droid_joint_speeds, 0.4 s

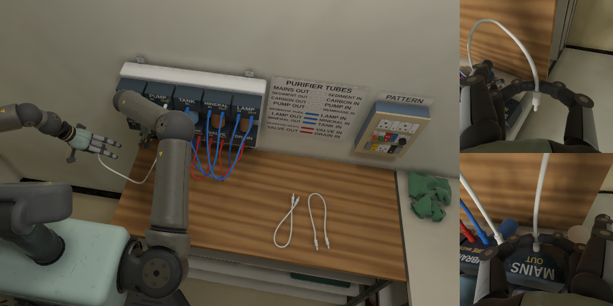R joints 114 -2 -126 74 -68 20 68, 637 -47 218, 18 -17 -97, -6 98 -19, 5, tips 0 -13 129, 23 95 136, 0 10 130, -23 98 133. L joints 115 54 -122 115 -46 11 60, 537 172 221, 19 -43 -88, 8 90 -42, 2, tips 0 12 129, 23 -77 145, 0 -7 130, -23 -78 145. Torso joints 773. Base. Camera -132 -415 1329, 56 8 -83, 16 -99 2

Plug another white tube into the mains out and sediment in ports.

[0.00, -0.01, 0.00, -0.01, 0.00, 0.01, 0.00, 0.89, 0.000, 0.000, -0.003, 0.000, 0.016, -0.015, 0.000, 0.001, -0.001, 0.000, 0.007, -0.007, 0.00, 0.00, 0.00, -0.01, 0.00, 0.00, 0.00, 1.00, 0.000, 0.000, 0.000, 0.000, 0.000, 0.000, 0.000, 0.000, 0.000, 0.000, 0.000, 0.000, 0.000, 0.000, 0.000, 0.000]
